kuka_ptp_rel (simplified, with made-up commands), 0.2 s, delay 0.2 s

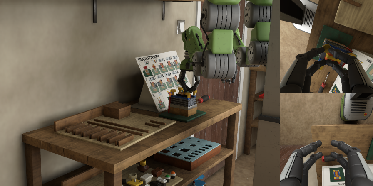R joints 51 -24 89 47 59 -147 -81, 332 -504 135, 0 0 -100, 0 100 0, 22, tips 18 -19 147, 18 19 147, -18 19 147, -18 -19 146. L joints -49 -6 76 43 61 -149 -51, 373 -143 140, 0 1 -100, 95 32 0, 9, tips 19 12 146, 18 -13 146, -18 -6 144, -18 6 144. Torso joints 762. Base. Camera -513 1476 536, 57 -79 -22, -81 -59 2

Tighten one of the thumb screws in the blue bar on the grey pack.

R: PTP_REL {A1 0.03, A2 0.07, A3 -0.30, A4 0.13, A5 -0.15, A6 0.20, A7 -0.19}
R: GRIP(22.6)
L: PTP_REL {A1 -0.55, A2 -1.88, A3 1.07, A4 0.81, A5 0.22, A6 -0.24, A7 -23.63}
L: GRIP(0.0)
L: SET_thumb({thumb_x -0.8, thumb_y -1.1, thumb_z -0.1})
L: SET_index({index_x 0.0, index_y 0.9, index_z -1.0})
SET_torso({t1 1.2})
